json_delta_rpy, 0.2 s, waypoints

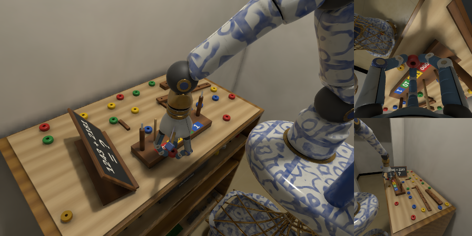R 336 349 75, 0 0 -100, 100 7 0, 26, tips 0 -21 146, 18 11 146, -17 10 146. Base. Camera 54 682 570, 49 -58 -64, -70 -70 10

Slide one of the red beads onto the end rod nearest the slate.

{"arm": {"position": {"x": 19.4, "y": -0.4, "z": 46.7}, "rotation": {"roll": -0.2, "pitch": 0.5, "yaw": 13.0}, "grip": 0.08, "thumb": {"thumb_x": 0.0, "thumb_y": 9.3, "thumb_z": -4.2}, "index": {"index_x": -12.2, "index_y": -7.4, "index_z": -6.4}, "middle": {"middle_x": 11.9, "middle_y": -6.4, "middle_z": -6.2}}, "base": {"forward": -0.1, "left": -0.1, "turn_left": 0.0}}
